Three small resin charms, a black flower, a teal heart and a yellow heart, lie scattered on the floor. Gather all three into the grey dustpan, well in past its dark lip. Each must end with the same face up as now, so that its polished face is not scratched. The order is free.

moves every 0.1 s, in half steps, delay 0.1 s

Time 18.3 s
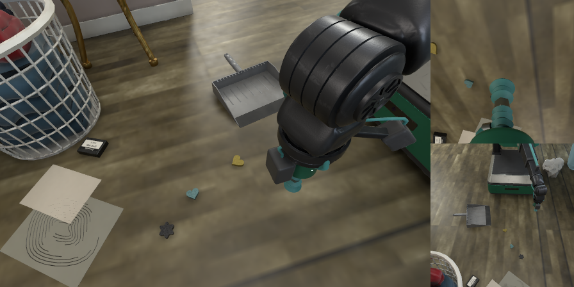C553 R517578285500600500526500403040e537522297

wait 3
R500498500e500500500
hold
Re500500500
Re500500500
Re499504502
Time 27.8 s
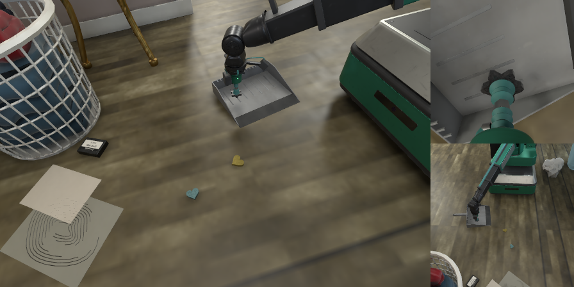C553 R502638406500600500526500403000e524578399

R506528508
R501520503500500500530
R500510500
hold
hold
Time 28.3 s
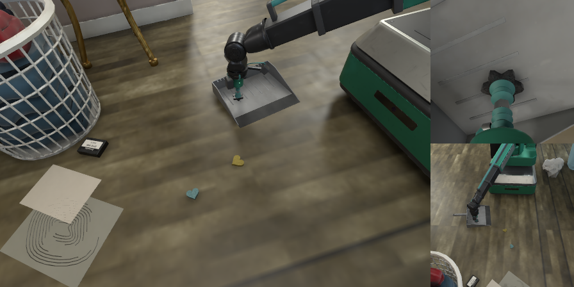C553 R503643407500600500526500403040e525584402

R500502500
hold
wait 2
R497488495
R494472485
R486462464
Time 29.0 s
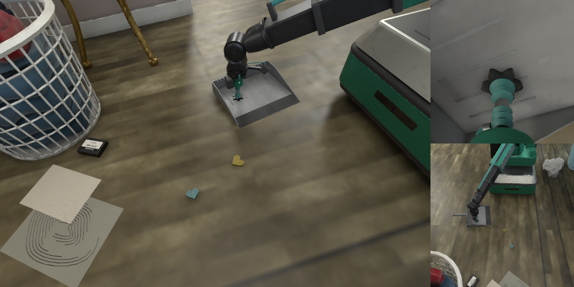C553 R503642407500600500526500403040e525584402

R477460442
R468462422
R464466410
R462474404
R462480404
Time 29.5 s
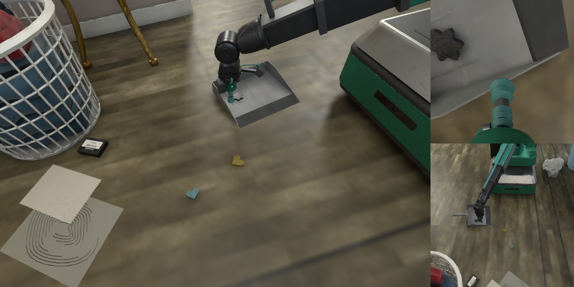C553 R496632388500600500526500403040e520575387

R461484401
R461484401
R461488401
R461490399
R461494401
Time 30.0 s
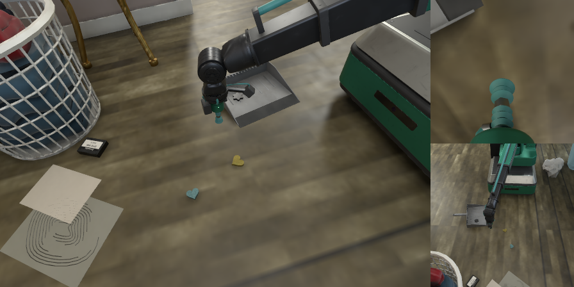C553 R485628362500600500526500403040e510572365

R459494398
R459496400
R461496401
R463500402
R462502404
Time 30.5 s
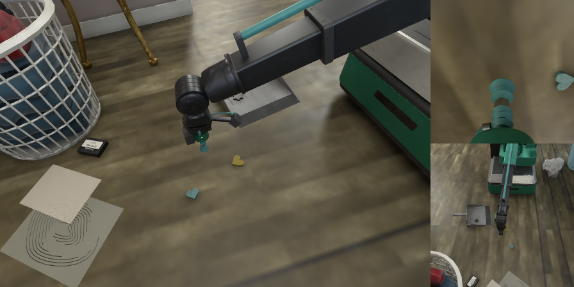C553 R475627336500600500526500403040e499571342

R463506408
R466508417
R474512437
R484514459
R492510479
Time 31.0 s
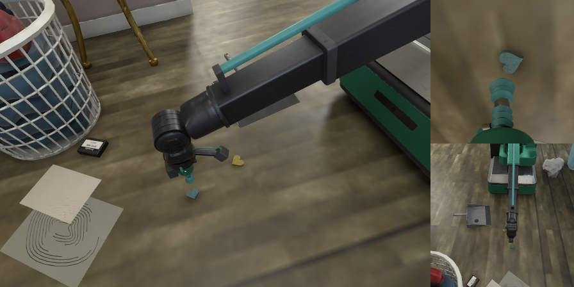C553 R467629315500600500526500403040e490573322

hold
R500500500
hold
R500504500
R500520500
R500536500
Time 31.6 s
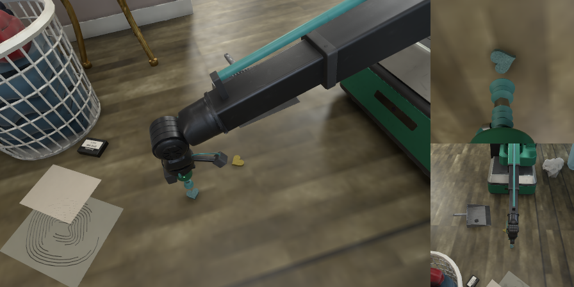C553 R466631313500600500526500403040e489574320

R500546500
R500546500
R500540500
R502534501500500500460
R500524500
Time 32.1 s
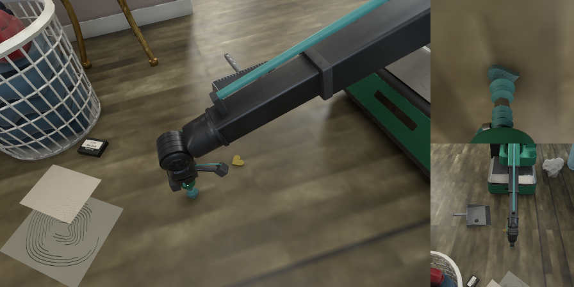C553 R466642313500600500526500403040e489584319

R500516500
hold
hold
hold
hold
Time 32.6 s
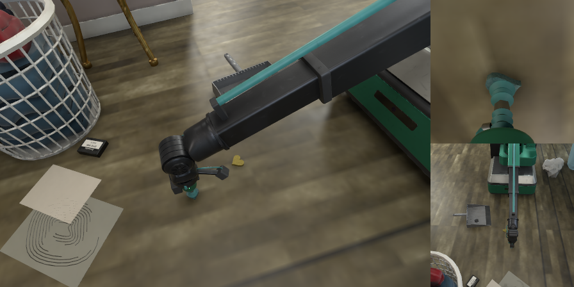C553 R466645313500600500526500403000e489587319

hold
R501490504
R505476512
R514464530
R524460548
R538458571
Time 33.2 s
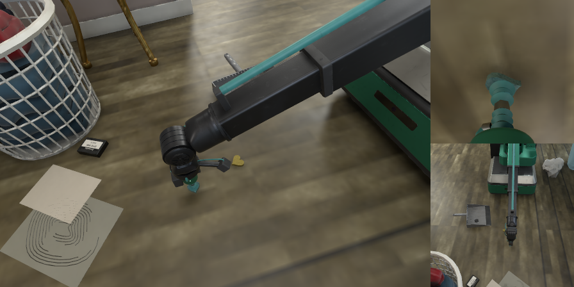C553 R468639317500600500526500403000e490583322

R545462588
R548468598
R549472600
R549478600
R549482600
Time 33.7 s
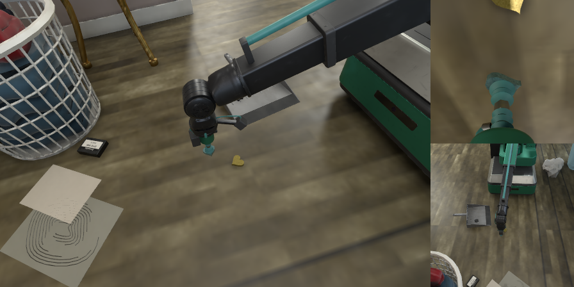C553 R480630342500600499526500403000e502574343

R551486601
R551488603
R551492603
R551496601
R553500603
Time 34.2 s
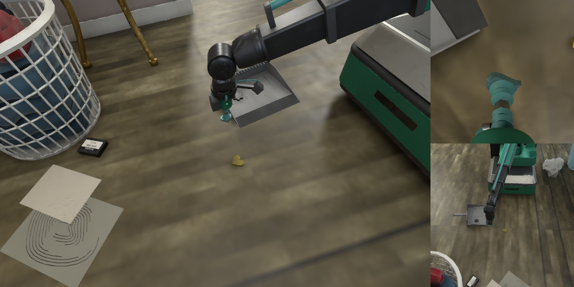C553 R494627368500600499526500403000e516570366

R552504605
R549508602
R551514603
R549524600
R548532598
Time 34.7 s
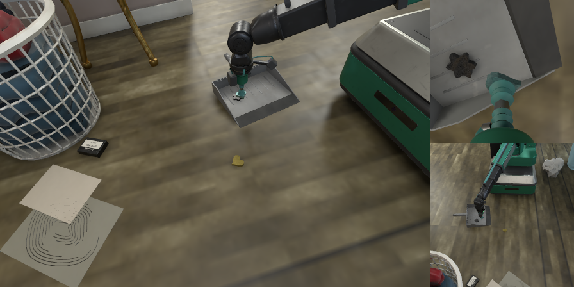C553 R507629396500600499526499403000e529571389

R540540583
R532546563
R519544538
R510540522
R503528509
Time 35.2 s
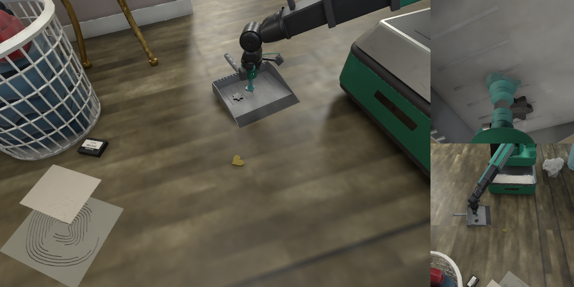C553 R516640413500600500526500403000e537580406

R501520504500500500530
R502510501
hold
hold
hold
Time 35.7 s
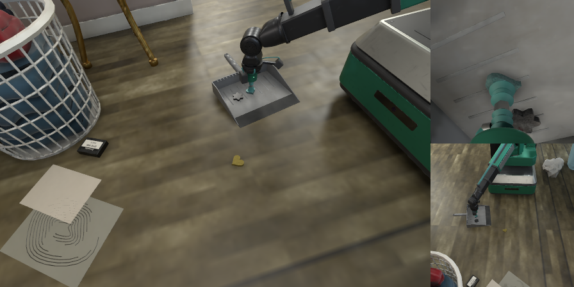C553 R516644414500600500526500403040e537584407

hold
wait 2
R500486494
R496472486
R492460466
R487454443
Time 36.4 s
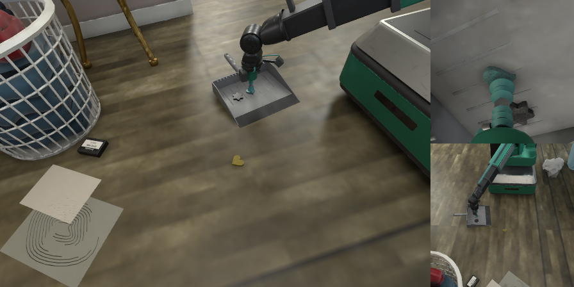C553 R515640412500600500526500403040e537582406

R482456420
R478464407
R476472398
R476478398
R477484396
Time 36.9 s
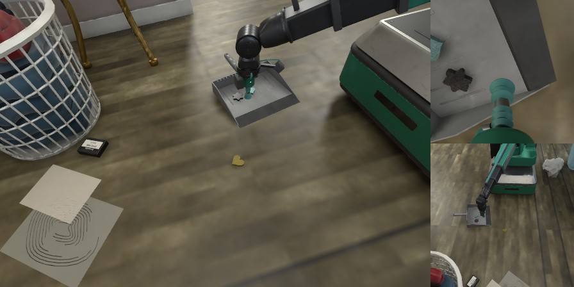C553 R510630389500600500526500403040e533573388

R476486398
R475490395
R476492393
R476496393
R476500398
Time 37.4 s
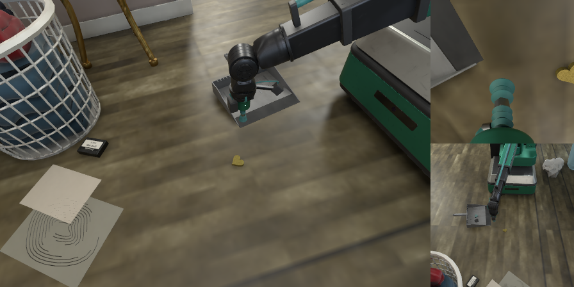C553 R504627361500600500526500403040e528570364

R477504402
R480508414
R484512434
R489514456
R496510480
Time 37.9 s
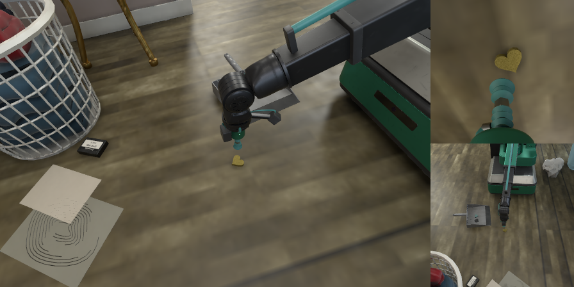C553 R499629339500600500526500403040e522572344

hold
hold
R500500500
R500504500
R500520500
R500536500
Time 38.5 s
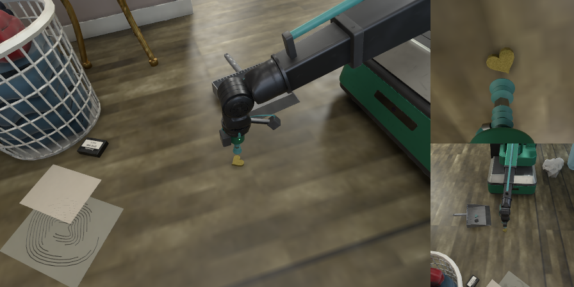C553 R499631337500600500526500403040e521573342

R500546500
R499546502
R499540502
R500532500500500500460
R498524499
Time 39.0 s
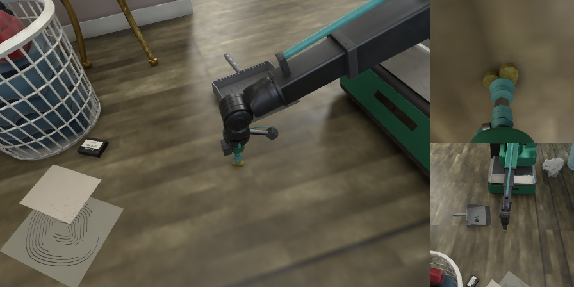C553 R499642337500600500526500403040e521582342

R500516500
hold
hold
R500502500
hold
